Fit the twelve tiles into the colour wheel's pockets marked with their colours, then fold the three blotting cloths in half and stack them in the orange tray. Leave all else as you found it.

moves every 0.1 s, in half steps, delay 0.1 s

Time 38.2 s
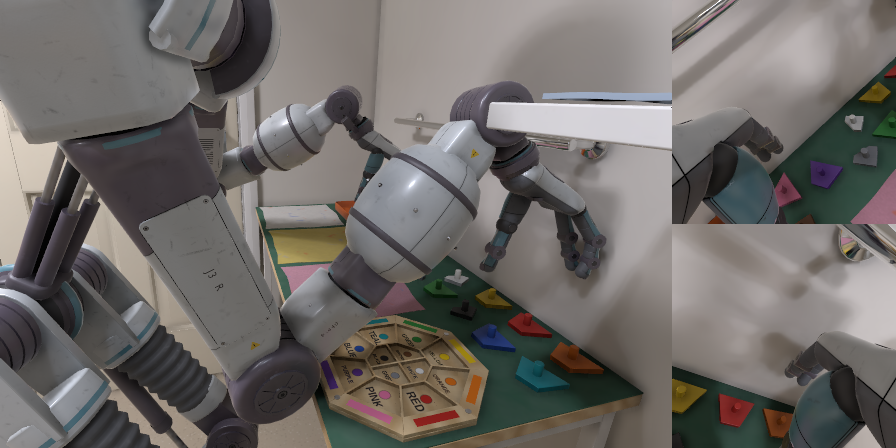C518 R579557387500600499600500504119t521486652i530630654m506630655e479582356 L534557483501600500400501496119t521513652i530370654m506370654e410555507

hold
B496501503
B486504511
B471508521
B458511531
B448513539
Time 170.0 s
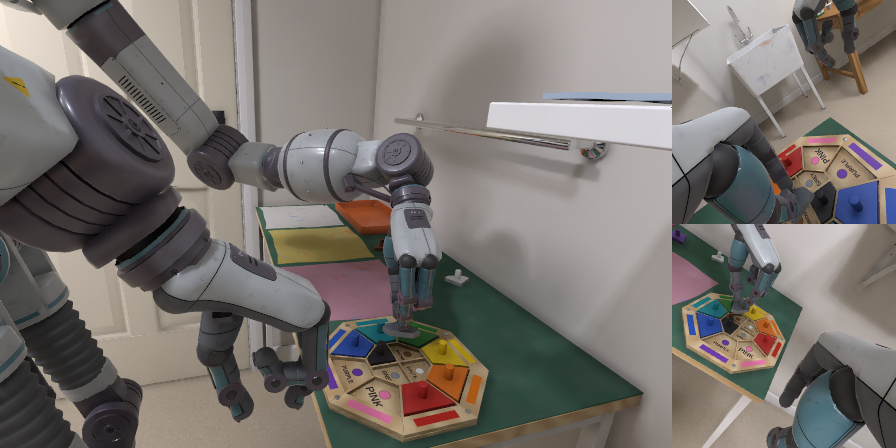C518 R486564322500600500596500528015t522533653i523582655m509554593e428458216 L527574374497599488489512599000t521458653i525431655m509444579e434532468

L486498447498534498500
L486502451498532498500
L489514461498526500500
L492522471498518500500
L495524484t503489497
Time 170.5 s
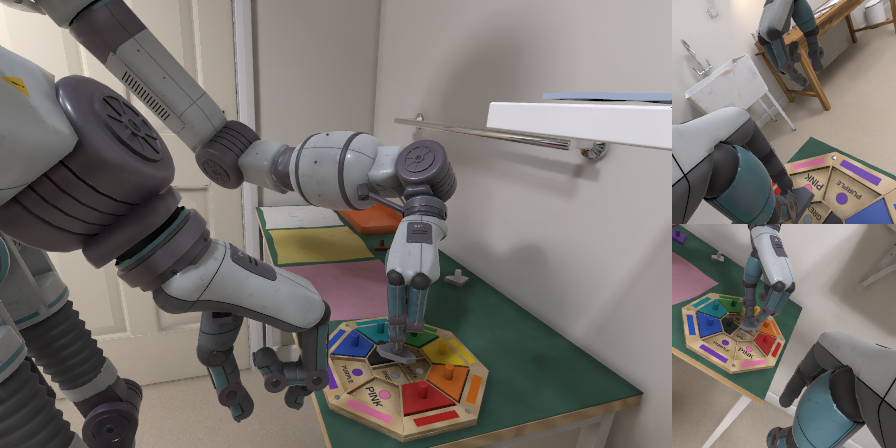C518 R486564322500600500596500528015t522533653i523582655m509554593e428458216 L524576362495599487516513598000t521458653i525431655m509444579e443529458

L498520496
L500512502
hold
hold
hold
L500502502500502502500
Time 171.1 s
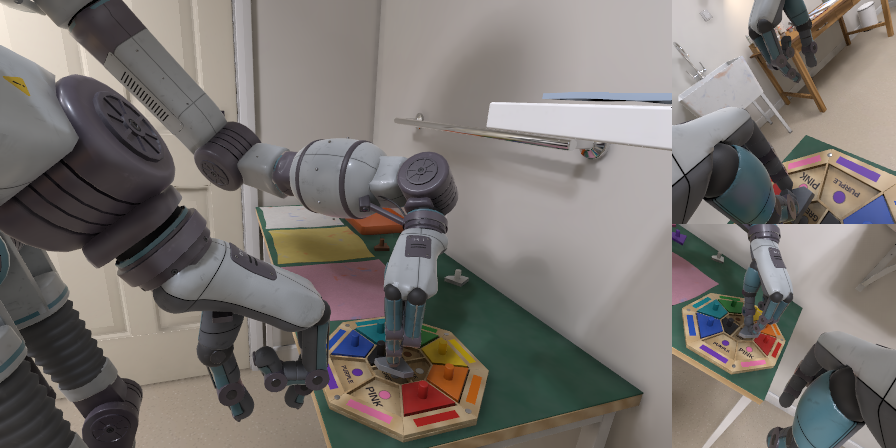C518 R486564323500600500596500528015t522533653i523582655m509554593e428458216 L523580361495599487518514597000t522458653i525431655m509444579e443530456

L500502502500504504500
L500504504500506504500
L500506506500508504500
L501508508500510506500
L500506506500510506500
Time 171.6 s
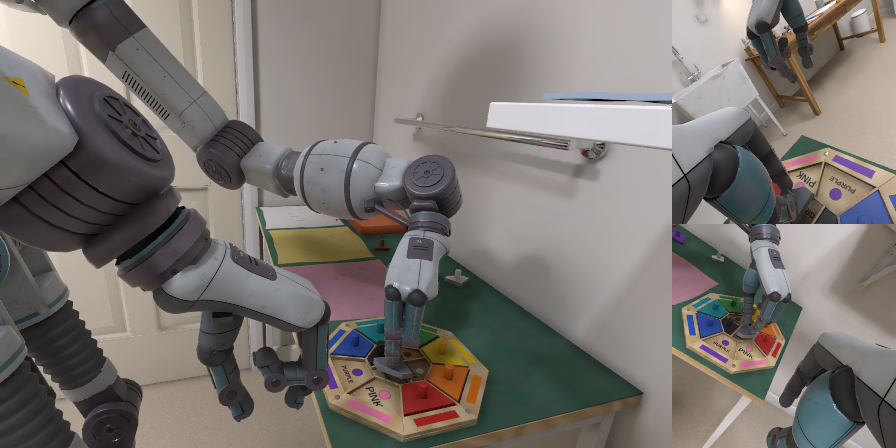C518 R486564323500600500596500528015t522533653i523582655m509554593e428458216 L523581362491599488522514596000t522458653i525431655m509444579e445528455

L500506506500508504500
L500504504500504502500
L500504502500502502500
L500506500
L500508500
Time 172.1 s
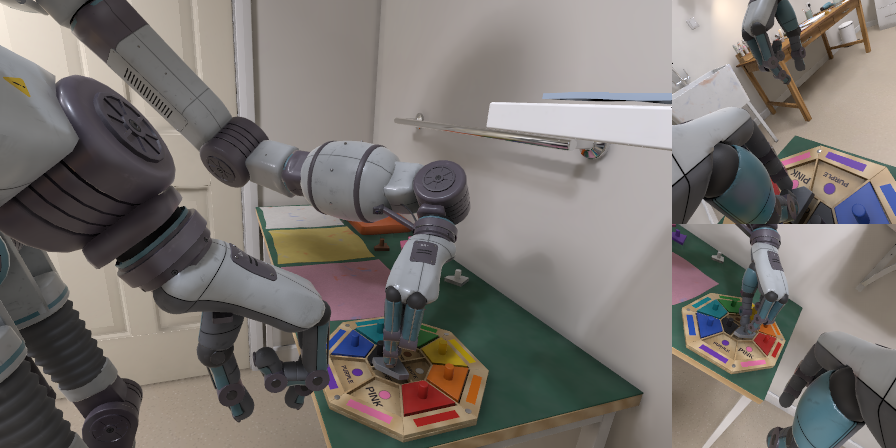C518 R486564323500600500596500528015t522533653i523582655m509554593e428458216 L523582363487598488527515595000t522458653i525431655m509444579e447527453

L500508500
L500504502
L502502504
L502500504
L502500504502500500500
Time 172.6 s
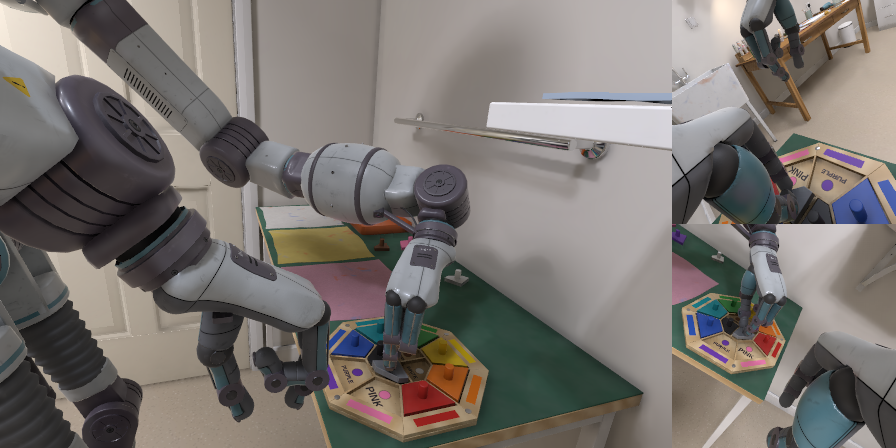C518 R486564322500600500596500528015t522533653i523582655m509554593e428458216 L523583364487598488527515595000t522458653i525431655m509444579e447527452

L500502500506500498500
L498504498508500495500
L498506496510500493500
L498506496510500493500
L498506494510500495500
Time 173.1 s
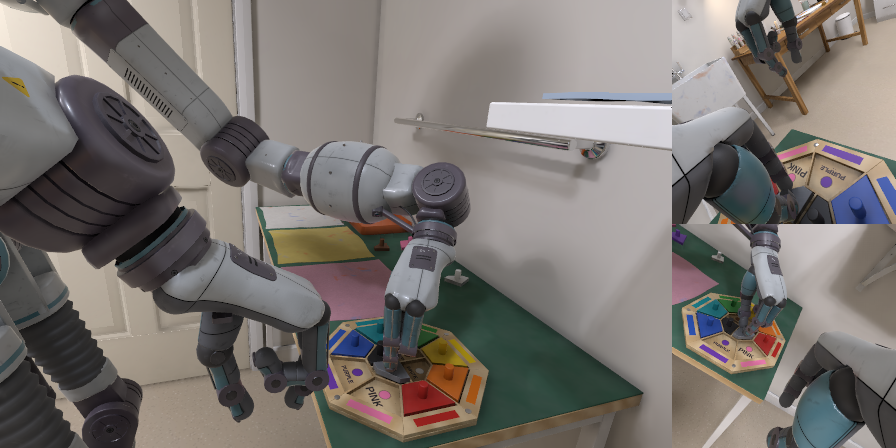C518 R486564322500600500596500528015t522533653i523582655m509554593e428458216 L523584364490599493528509596000t522458653i525431655m509444579e448527453

L496504494510500495500
hold
hold
Lt503489497i501511496
Lt501495499i500505499
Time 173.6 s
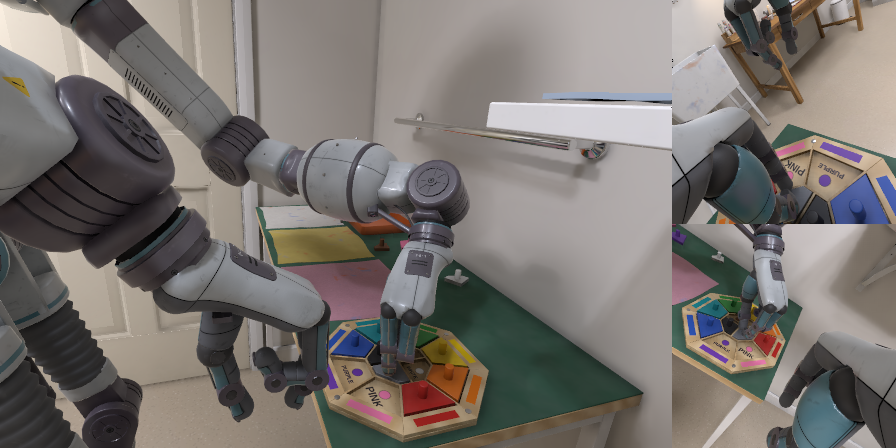C518 R486564323500600500596500528015t522533653i523582655m509554593e428458216 L523585363493600499528502596000t522458653i525431655m509444579e448526453

Lt500501500i501500500
Li501500500
Li500499500
Lt500501500
Li499498500
Lt500505500i499494499m500500501
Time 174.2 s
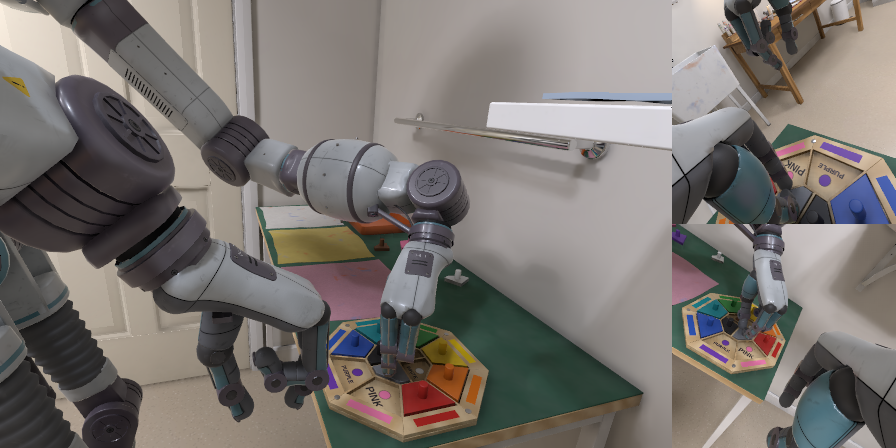C518 R486564323500600500596500528015t522533653i523582655m509554593e428458216 L523585363493600499528503596003t522460653i525429656m509444579e448526453

Lt500508500i499488499m500502505
Lt500506500i499491500m500504507
Lt499502500i499495500m500500507
Lt500499500m500500504
Lt500498500i500501500m500500503
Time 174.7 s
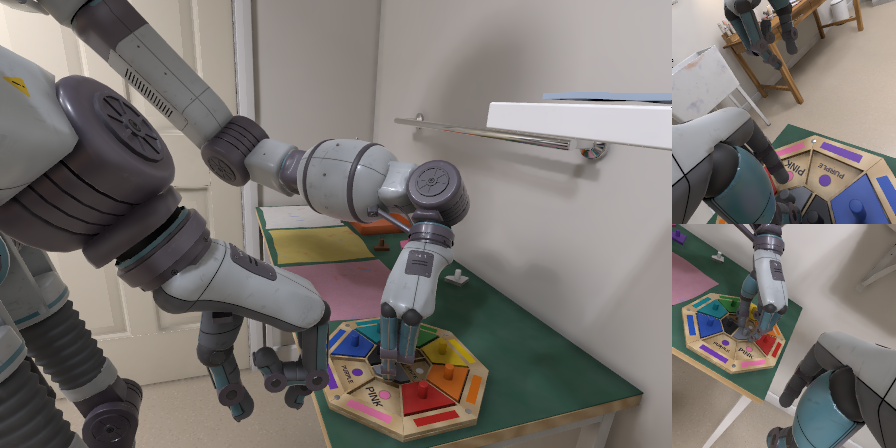C518 R486564323500600500596500528015t522533653i523582655m509554593e428458216 L523585363493600499528503596014t522467653i523418655m509447586e448526453

Lt500498500m500500503
Lm500500503
Lm500500503
Lm500500503
hold
L500496500m500499502
L500488500e507494508
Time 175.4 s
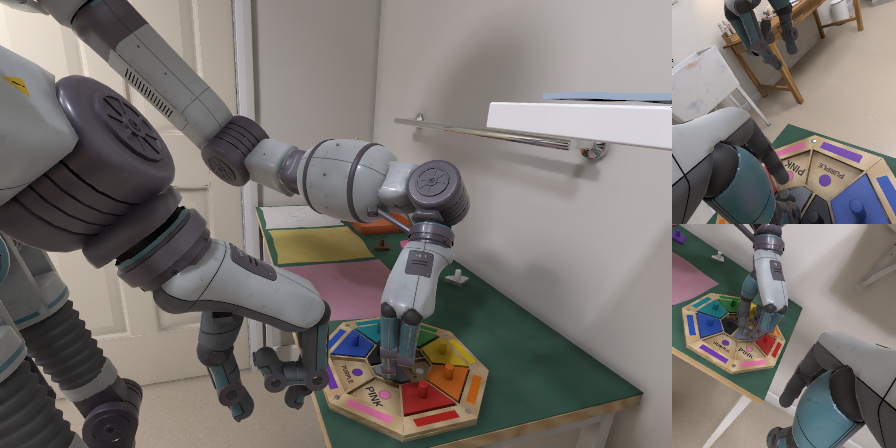C518 R486564323500600500596500528015t522533653i523582655m509554593e428458216 L523585363493600499528503596012t522465653i523419655m509447592e448526453

L502470502
L502452502
L507452512498490502500
L512468525498476502500
L517488535498468502500t499503500i499497500
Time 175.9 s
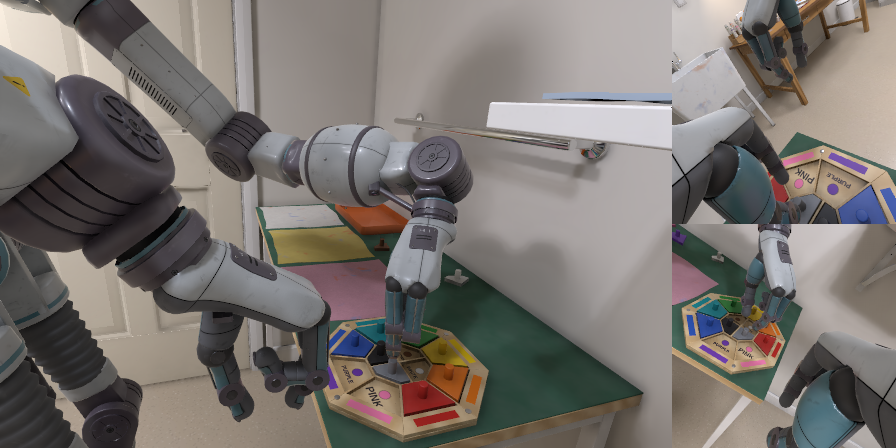C518 R486564322500600500596500528015t522533653i523582655m509554593e428457216 L524576365493600498523503597012t522465653i523419655m509446593e449524456

L517498537498466502500t500504500i499496500
L519500539496466502500
L519502539496466502500
L519502537498466500500
L519502537498466500500
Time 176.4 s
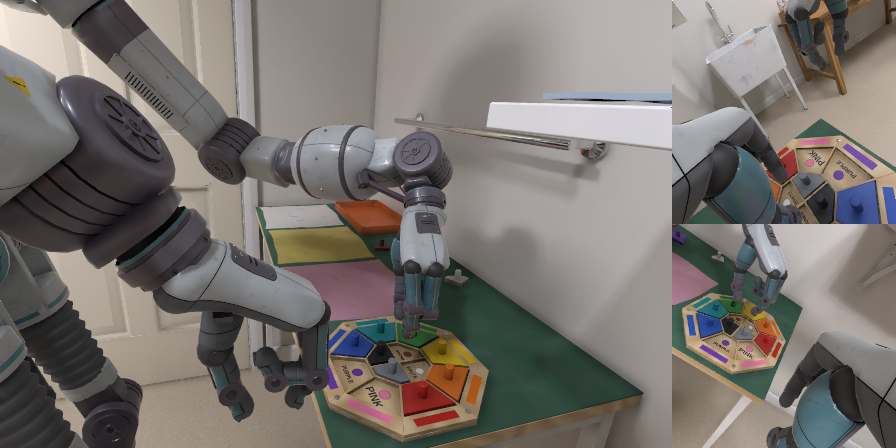C518 R486564323500600500596500528015t522533653i523582655m509554593e429457216 L529575374492599493492506599018t521469653i523415655m509446593e442528465

L519500537498466500500
L519502537498466502500
L519500537498466502500
L517504537498466500500
L519502537498466500500
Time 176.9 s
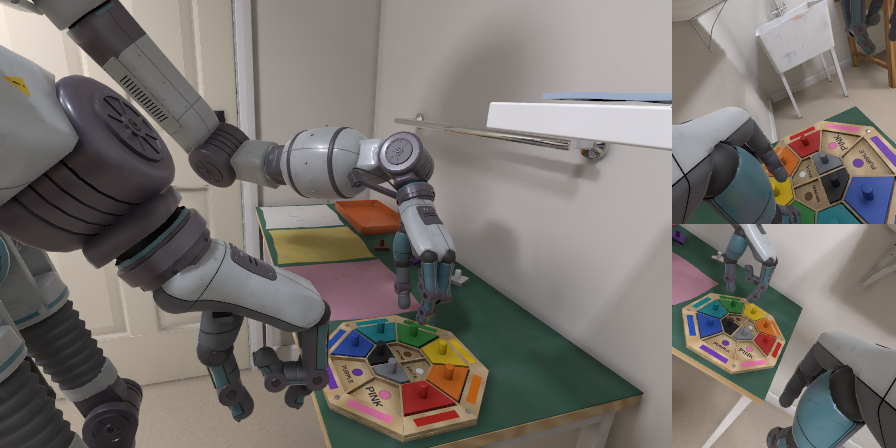C518 R486564323500600500596500528015t522533653i523582655m509554593e428457216 L534575384493599489461507592018t521469653i523415655m509446593e434531471

L517502535496466500500
L519500537498466500500
L519502537498466500500
L519500537498466502500
L517502537498466502500
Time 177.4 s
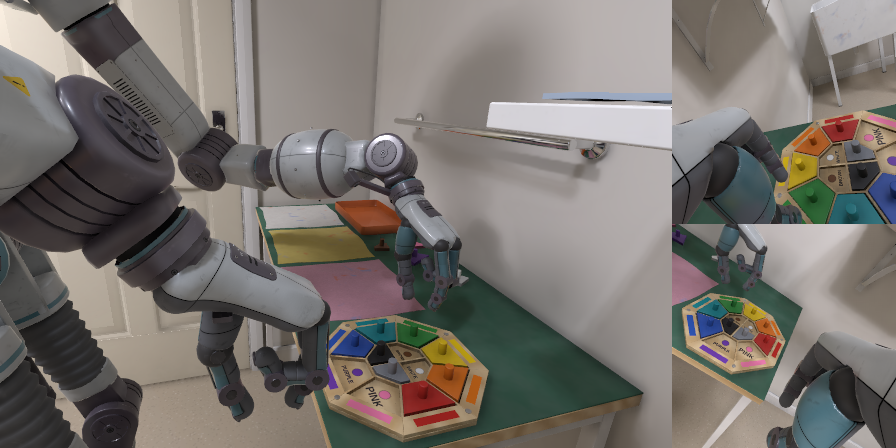C518 R486564323500600500596500528015t522533653i523582655m509554593e428457216 L539575393496599484434509575018t521469653i523415655m509446593e427535475

L517502537498466500500
L517504535498466500500
L519500537498466500500
L517502537498466502500
L517502537498464502500
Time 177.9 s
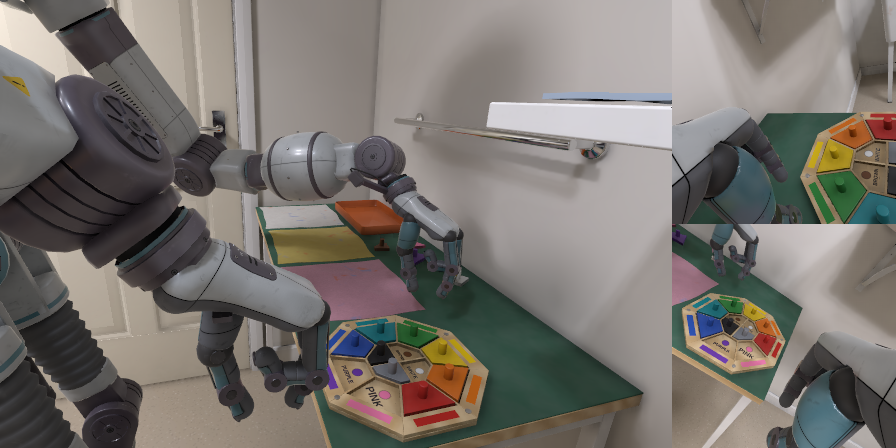C518 R486564323500600500596500528015t522533653i523582655m509554593e428457216 L544575403500598481414510550018t521469653i523415655m509446593e420538475

L517502535500464500500
L519502535500466500500
L519502533498466502500
L519502535498466502500
L517502535500466500500
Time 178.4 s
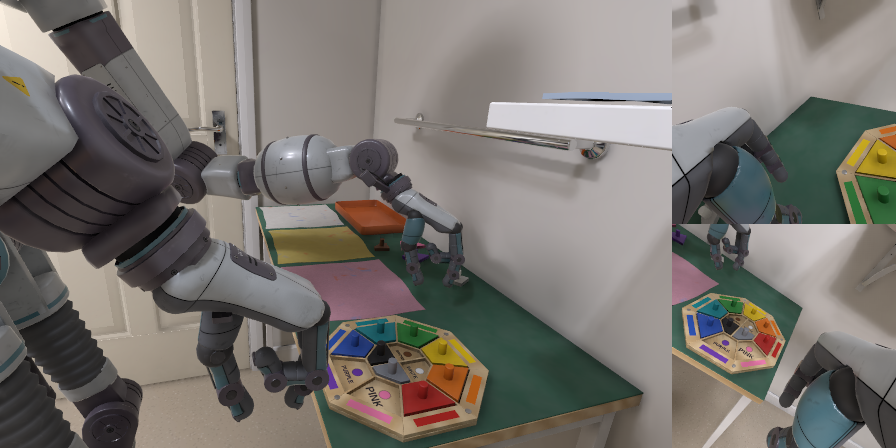C518 R486564323500600500596500528015t522533653i523582655m509554593e428458216 L549576412505598479402509520018t521469653i523415655m509446593e415542471

L517502535500466500500
L517502533498466502500e497506482
L519500533498466502500e504498500
L519502537500466502500e506498500
L517504535500466502500e506500496
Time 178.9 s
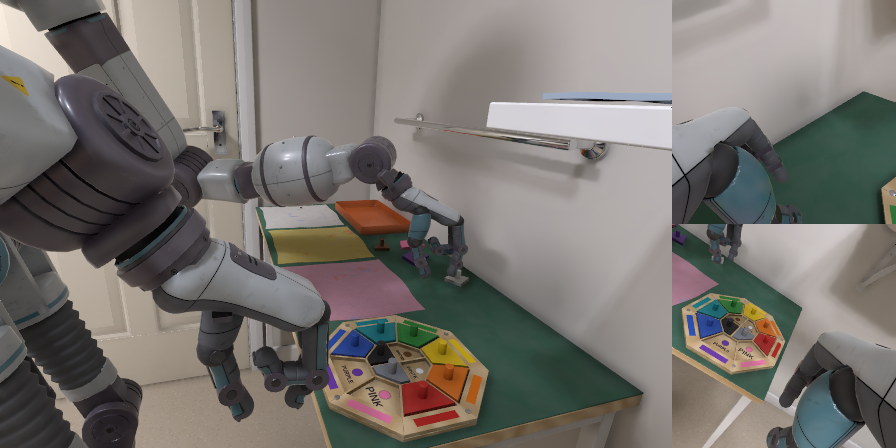C518 R486564322500600500596500528015t522533653i523582655m509554593e428458216 L554576422510597479401508489018t522469653i523415655m509446593e414544467

L519500533500466502500e510494501
L519500535500464502500e517490511
L519502535498464502500e519488513
L517504535498466502500e516492501
L519498535498466500500e520492496
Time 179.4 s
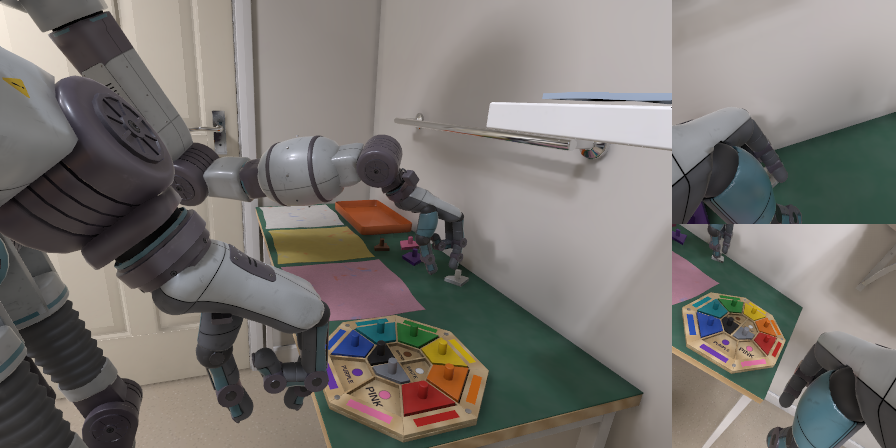C518 R486564322500600500596500528015t522533653i523582655m509554593e429458216 L559576431514597481410505457018t522469653i523415655m509446593e417542468

L519502533498466502500e524488502
L521506537498468502500e531482510
L535504537500474502500e540470521
L543510537e541470517
L538512529500496500500e533480506
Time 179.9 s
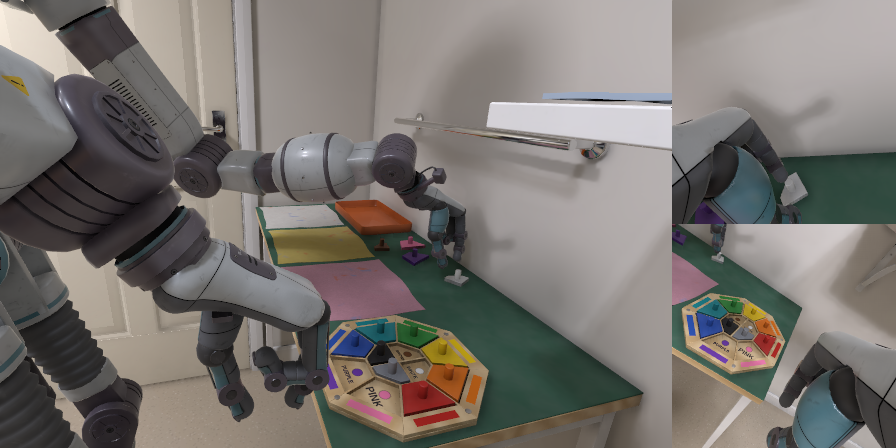C518 R486564322500600500596500528015t522533653i523582655m509554593e428458216 L566577441518597484424503435018t522469653i523415655m509446593e424538470

L527508518e520488498
L515504507e510494497
Le504498500
hold
hold
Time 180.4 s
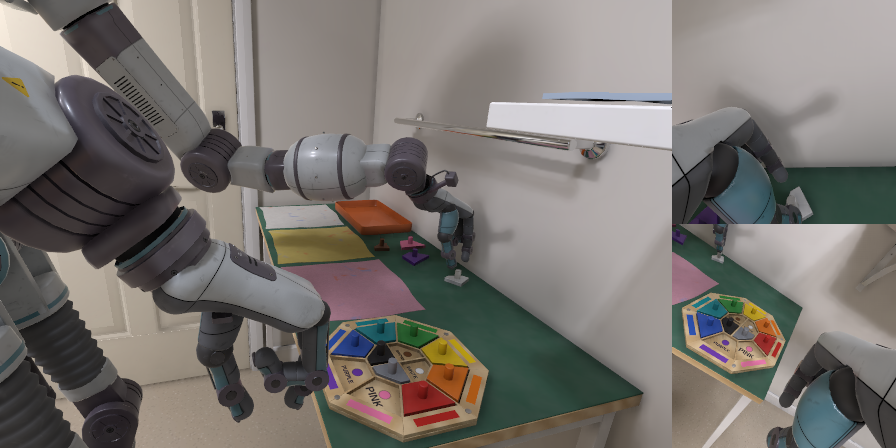C518 R486564322500600500596500528015t522533653i523582655m509554593e428458216 L571579444518597484425503434018t522469653i523415655m509446593e429535471

hold
L500502500
L500504500
L500506500
L500508500
L500510500
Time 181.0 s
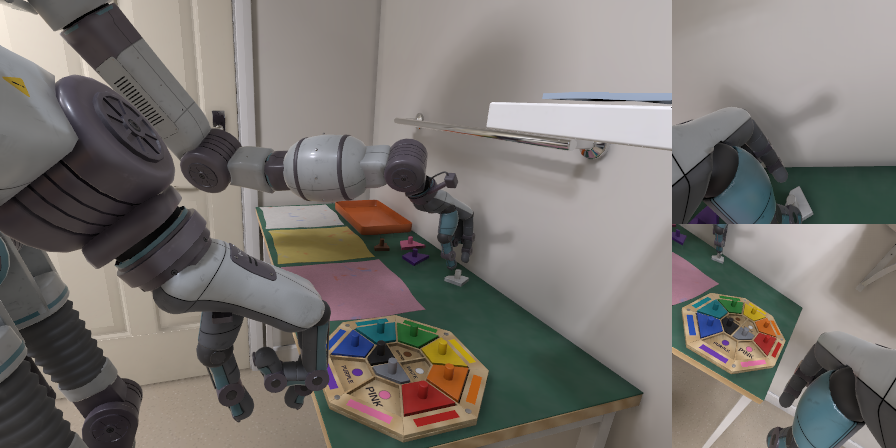C518 R486564322500600500596500528015t522533653i523582655m509554593e428458216 L571580445518597484425503434018t522469653i523415655m509446593e429535471

L500512500
L500512500
L500510500502498500500
L502510500
L502510500
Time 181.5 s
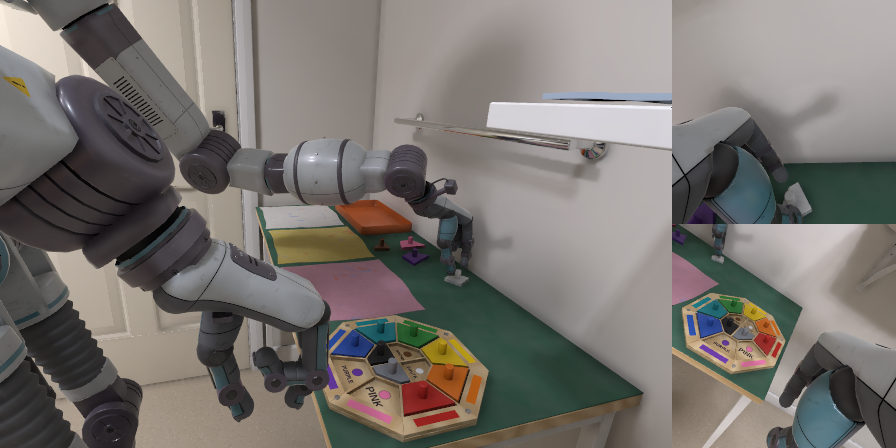C518 R486564323500600500596500528015t522533653i523582655m509554593e428458216 L571582445518597484425504434018t522469653i523415655m509446593e429535470

L500512500
L500512500
L500510500
L500506500
hold
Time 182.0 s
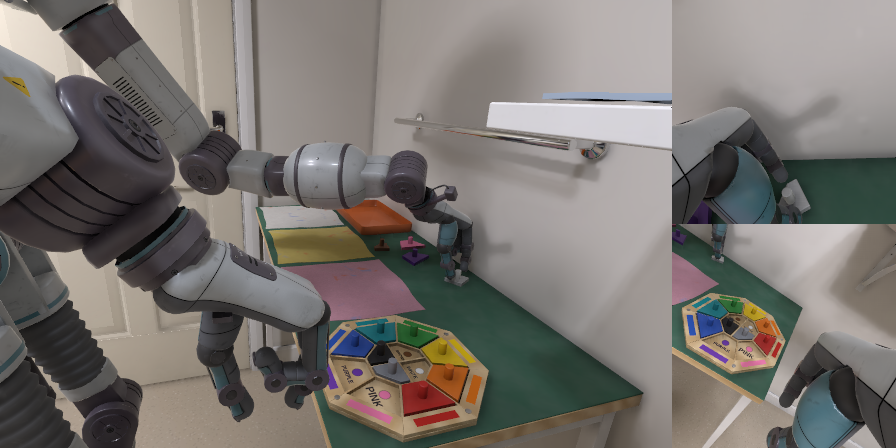C518 R486564323500600500596500528015t522533653i523582655m509554593e428458216 L572585445518597485425504434018t522469653i523415655m509446593e429535469

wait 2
Lt500496500i501503500
Lt500493500i501506500
Li501506500
Lt500495500i501506500
Lt500496500i501506500
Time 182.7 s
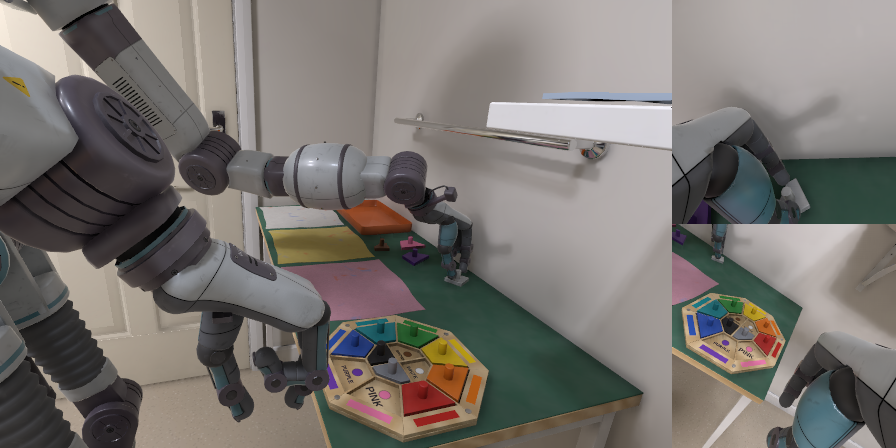C518 R486564323500600500596500528015t522533653i523582655m509554593e428458216 L572585445519597485425504434009t522463653i524421655m509446593e429536469

Lt499496500i500506500
Lt500495500i500506500
Lt500495500i500506500
Lt500499500i500503500
L500502500t500496498i501506498m500500499
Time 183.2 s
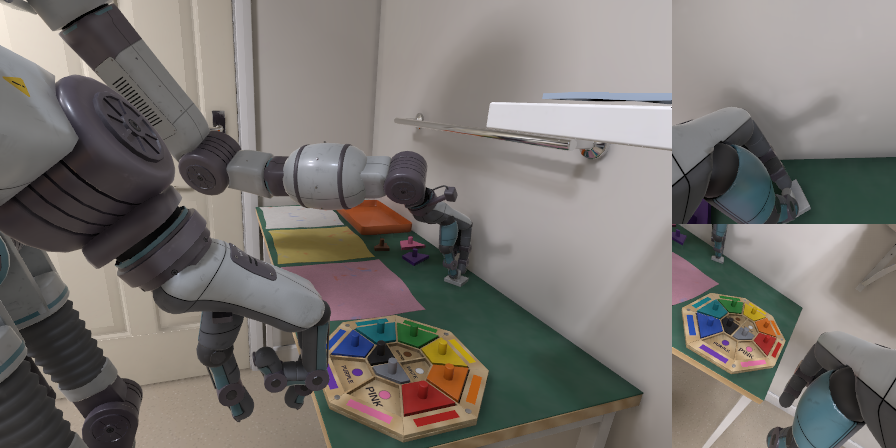C518 R486564323500600500596500528015t522533653i523582655m509554593e428458216 L572585445519597485425504434001t521458654i524428656m509446593e429536469

Lt501491497i502510496m500501496
Lt501487496i502512495
Li502511496m500500496
Lm500500496
Lm500500496
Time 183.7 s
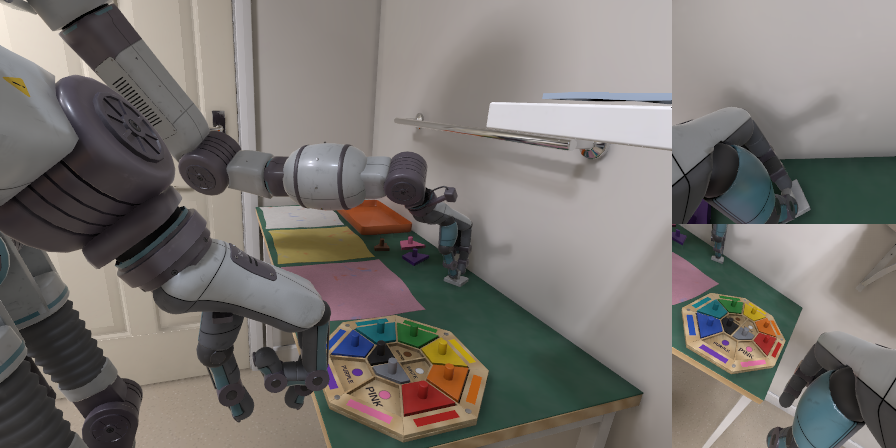C518 R486564322500600500596500528015t522533653i523582655m509554593e428458216 L572586445518597485425504434000t521457653i524430655m509446588e429536468

Lm500500496
hold
Lm500500496
hold
Lt502488497m500500496
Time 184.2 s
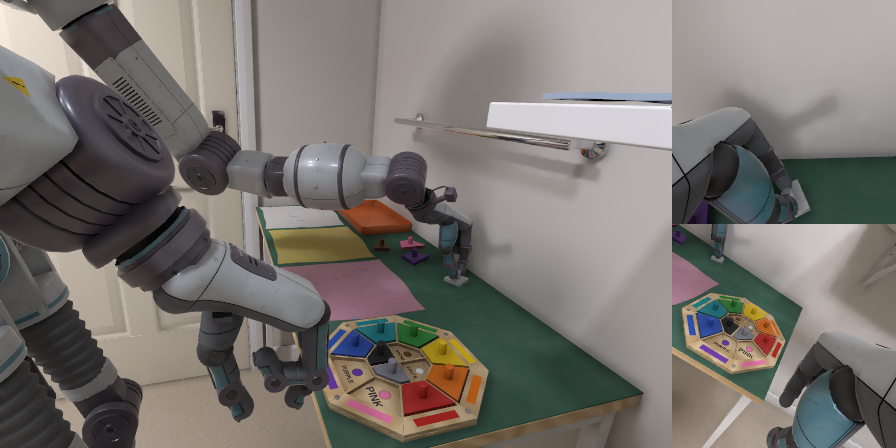C518 R486564323500600500596500528015t522533653i523582655m509554593e428458216 L572586445518597485425504434000t521457653i525430655m509446583e429536468

hold
Lm500499498
hold
L500498500
L500490500
L500480500
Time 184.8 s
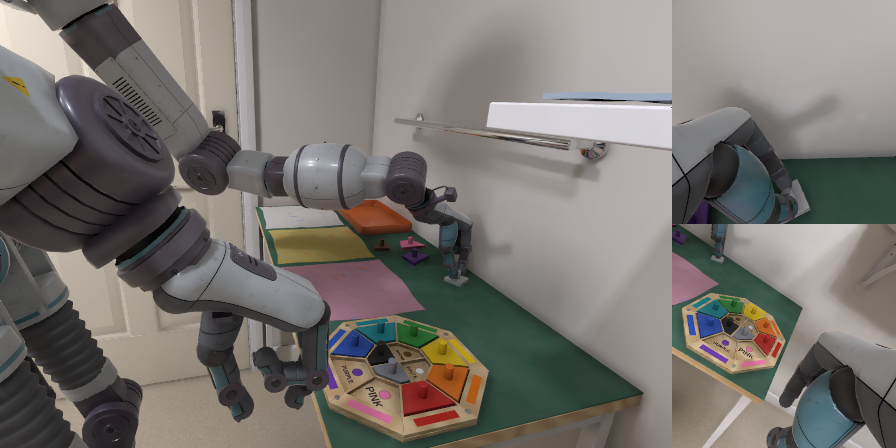C518 R486564323500600500596500528015t522533653i523582655m509554593e428458216 L572586445518597485425504434000t521457653i525429655m509445579e429536469

L500462500
L498450496500504500500
L493456481500516500500e498492524
L483476467502526500500
L481490459502532498500
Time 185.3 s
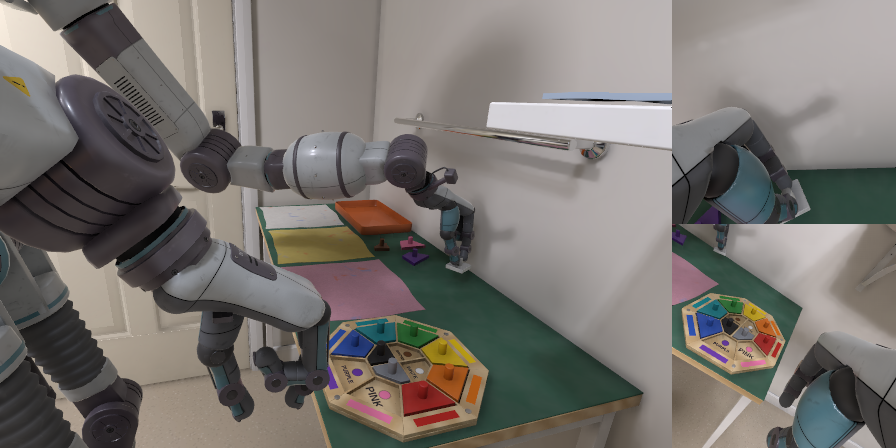C518 R486564322500600500596500528015t522533653i523582655m509554593e428458216 L571576443518597484422504437000t521457653i525429655m509445579e429534471

L481496455500534498500
L479498455500534500500
L479500455500534500500
L481500455500534498500
L481500455500536498500
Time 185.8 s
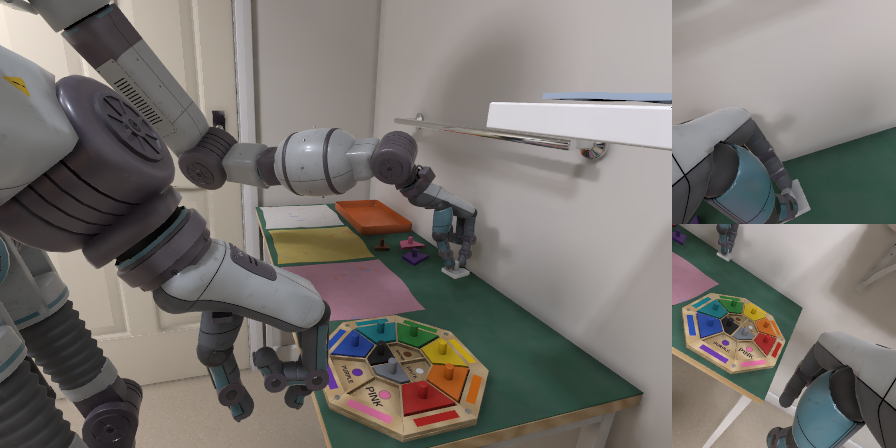C518 R486564322500600500596500528015t522533653i523582655m509554593e428458216 L565575431514597481407506463000t521457653i525429655m509445579e426534477

L481500455500534498500e500486528
L481498455500534498500e502484528
L479498455502534498500
L479500455500534500500
L479502455500534500500
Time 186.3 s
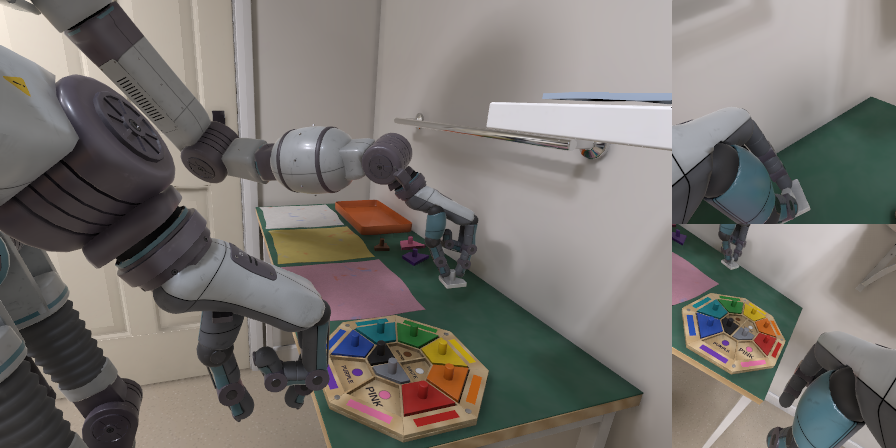C518 R486564323500600500596500528015t522533653i523582655m509554593e428458216 L560575419509598480401508494000t521457653i525429655m509445579e425531483

L483498455500534500500
L481500455500536500500
L481498455500536498500t503488496m500499499
L481500455500534498500
L481500455500534500500
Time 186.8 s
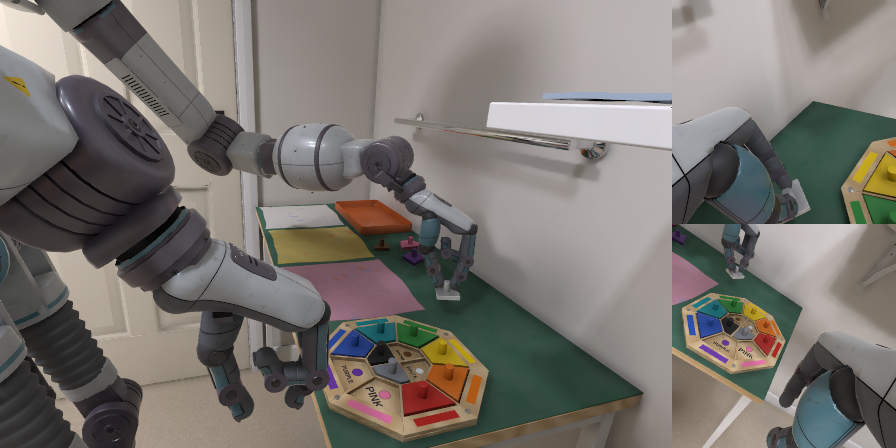C518 R486564323500600500596500528015t522533653i523582655m509554593e428458216 L554575407504598480404509525000t521457653i525429655m509445579e429527486

L479500455500534500500
L481498455500534500500
L480500453500534500500
L482496453502534498500
L480498453502534498500e530482494
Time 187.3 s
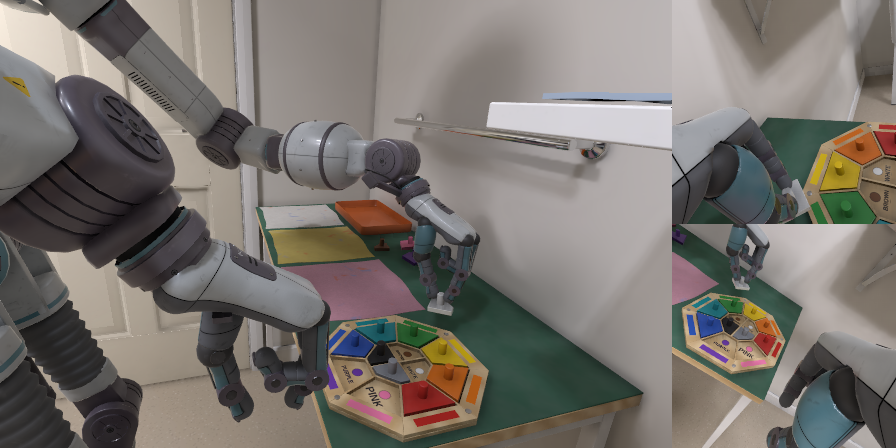C518 R486564323500600500596500528015t522533653i523582655m509554593e428458216 L548575395498598481416509554000t522457653i525429655m509444578e434523487

L478500454500534500500e529482492
L479498455500534500500
L481498455500534500500
L480498453502534500500
L478500452502534500500
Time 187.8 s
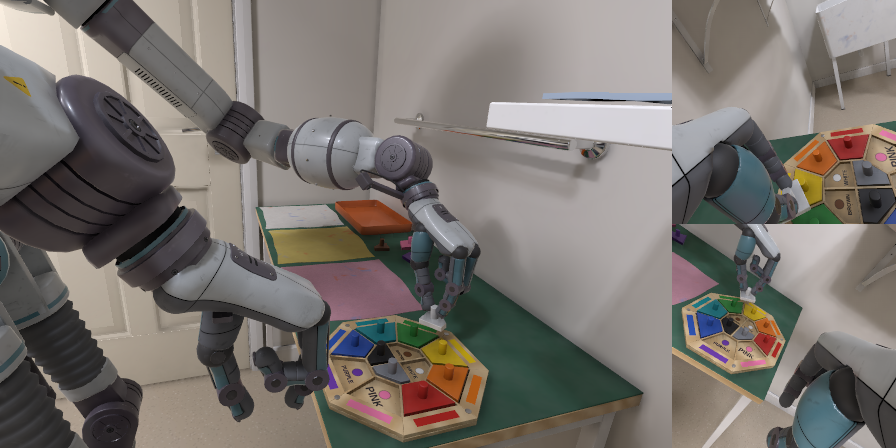C518 R486564323500600500596500528015t522533653i523582655m509554593e429458216 L542575383494599484437509577000t522457653i525429655m509444578e441519484

L480498453502532500500
L479500455500532500500
L479500455500534500500
L481502455502532498500
L485512463502526498500
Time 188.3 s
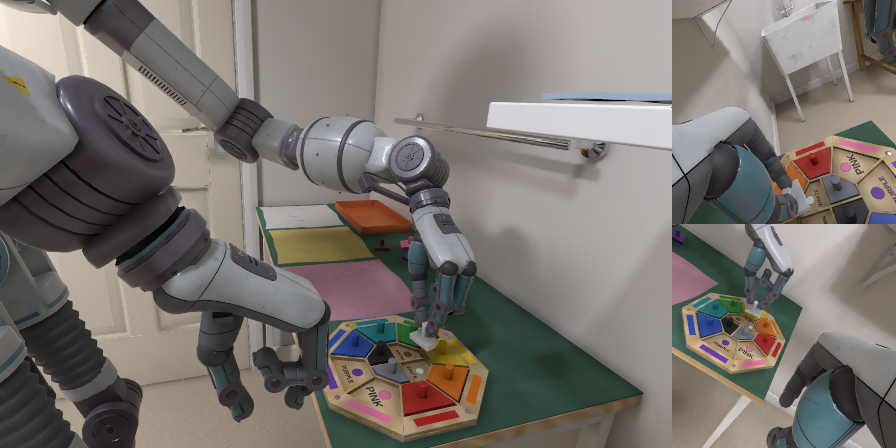C518 R486564323500600500596500528015t522533653i523582655m509554593e429458216 L536575371491599488464508593000t522457653i525429655m509444578e448518475

L488526475502518500500
L493526486500510502500
L498520496
hold
hold
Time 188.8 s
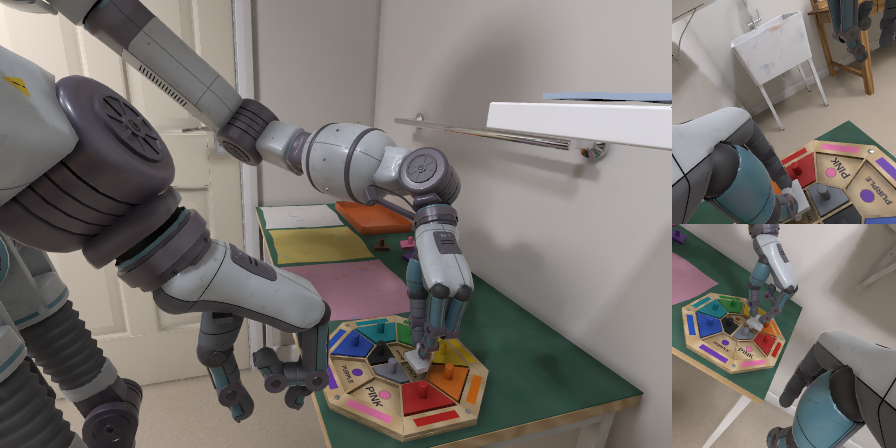C518 R486564322500600500596500528015t522533653i523582655m509554593e429458216 L534580365489599491478507597000t522457653i525429655m509444578e451518469

hold
hold
L500502500
L502504502
L502508502502502502500
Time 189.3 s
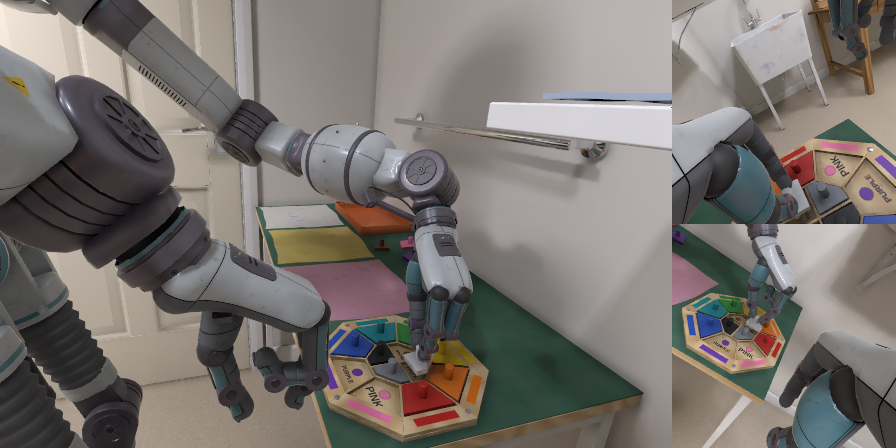C518 R486564322500600500596500528015t522533653i523582655m509554593e429458216 L534581365489599491478507597000t522457653i525429655m509444578e451518469

L500508502
L500508502502502502500
L500510504
L500508500
L500508500
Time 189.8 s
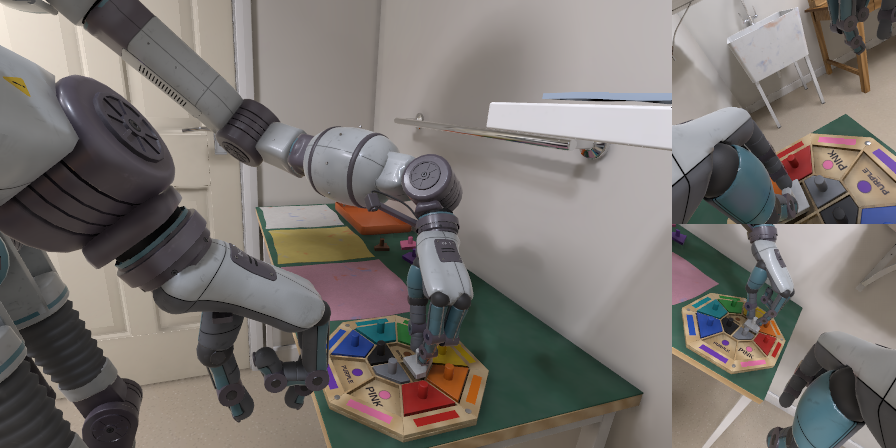C518 R486564322500600500596500528015t522533653i523582655m509554593e429458216 L534583366488599492479505598000t522457653i525429655m509444578e452518467

L500506500
L498504502
L494502502
L494502502
L496500502
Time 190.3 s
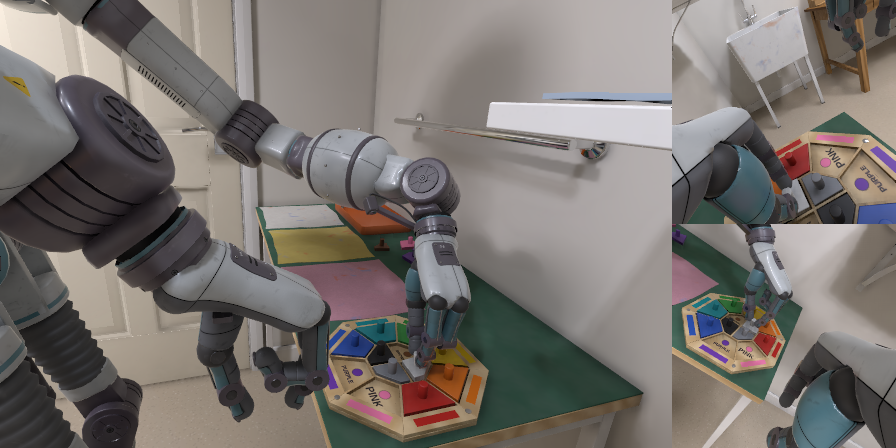C518 R486564322500600500596500528015t522533653i523582655m509554593e429457216 L533584367488599492479505598000t522457653i525429655m509444578e451519467

L500502500502500504500
L502504498505500508500
L504506498507500510500
L506506498507500510500
L506506498505500510500
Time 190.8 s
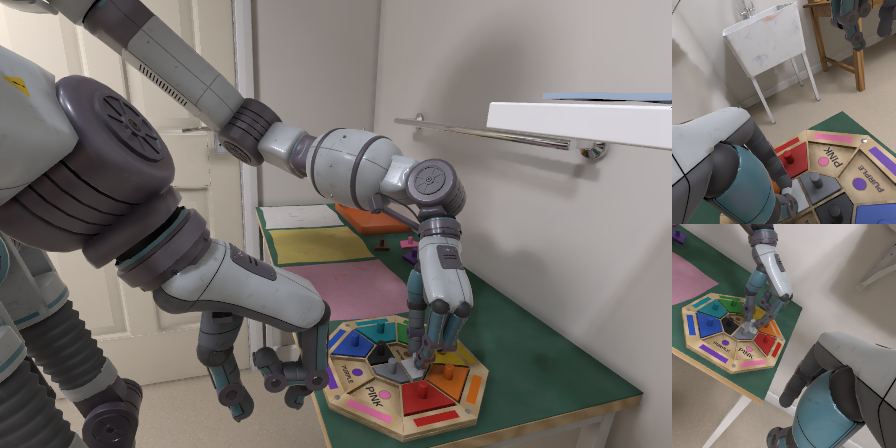C518 R486564322500600500596500528015t522533653i523582655m509554593e428458216 L533585367483598495479501598000t522457653i525429655m509444578e453518465

L504506498505500510500
L502504498
hold
hold
L500500500
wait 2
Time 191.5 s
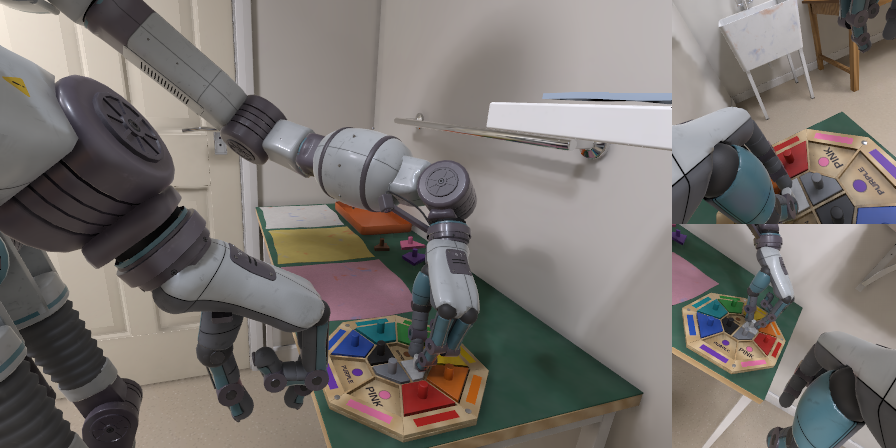C518 R486564323500600500596500528015t522533653i523582655m509554593e428458216 L534585366478597498479497598000t522457653i525429655m509444578e456516462

hold
L500500500
hold
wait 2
Lt503489497i501510497
Lt501495499i500504499
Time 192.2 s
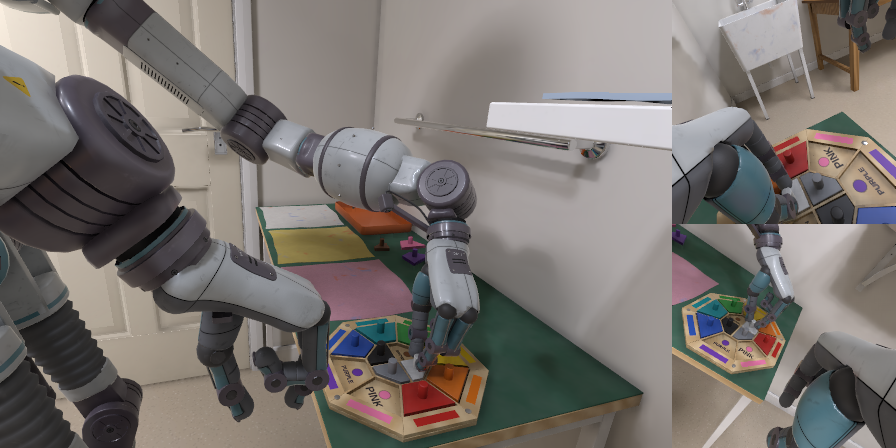C518 R486564323500600500596500528015t522533653i523582655m509554593e429457216 L534585366478597498479497598000t522457653i525429655m509444578e456516462

Lt500501500i501500500
Li500499500
hold
Lt500501500i499499500
Lt500502500i500498500
Lt500506500i499493500m500500502
Lt500507500i499492500
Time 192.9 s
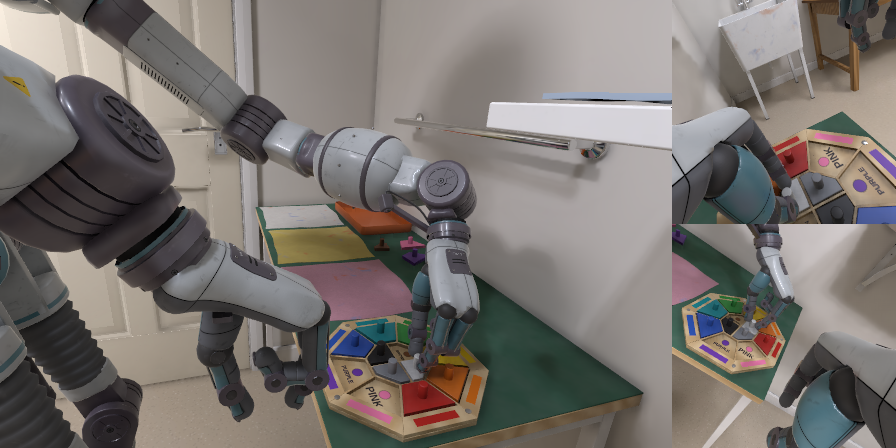C518 R486564323500600500596500528015t522533653i523582655m509554593e429457216 L534585366478597498479497598004t521460653i524427655m509444578e456516462

Lt500504500m500501509
Lt500501500m500503508
Lm500501509
Lm500500506
Lm500499504
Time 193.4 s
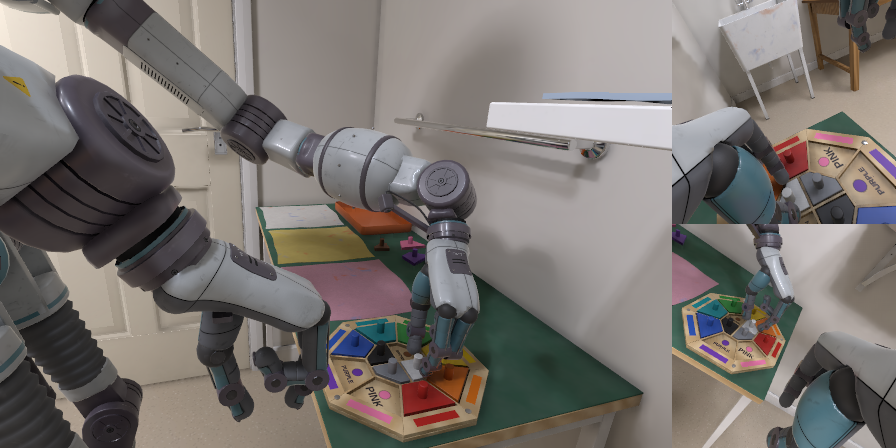C518 R486564323500600500596500528015t522533653i523582655m509554593e429457216 L534585366478598498479497598012t521465653i523419655m509447588e456516462

Lm500500503
Lm500500502
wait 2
L500496500
L500488500
L502472502
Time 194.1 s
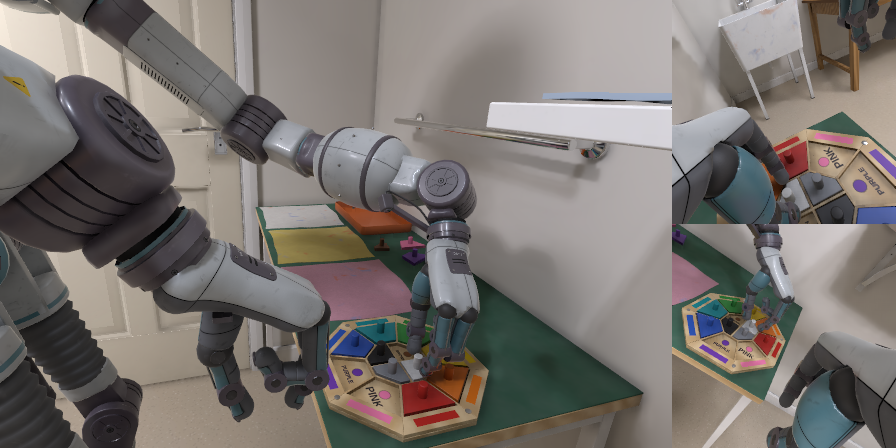C518 R486564323500600500596500528015t522533653i523582655m509554593e429457216 L534585366478597498479497598012t521465653i523419655m509446593e456516462

L500454504
L500454522502490500500
L498470546502478500500
L497488562502468500500t500504500i499496500
L497496568504466498500
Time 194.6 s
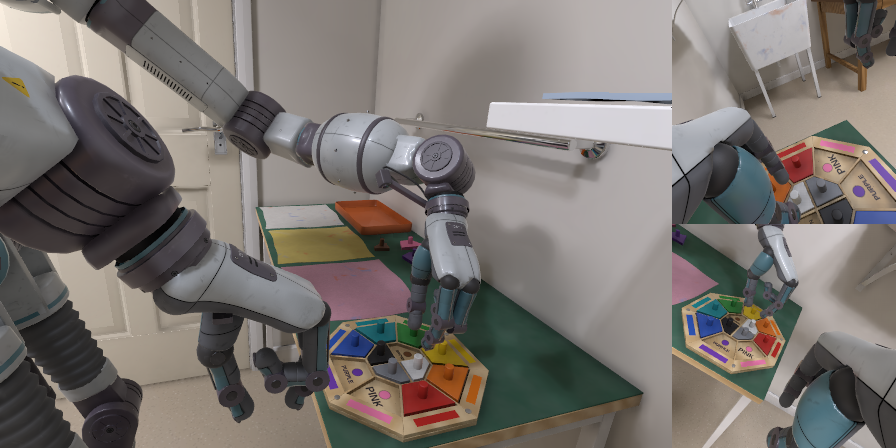C518 R486564322500600500596500528015t522533653i523582655m509554593e428457216 L534576371479598497472496596012t521465653i523419655m509446593e455514470

L499500568504466498500
L499500566504468498500
L497502566504468500500e460500559
L497502566504466498500e460498557
L497502568504466498500
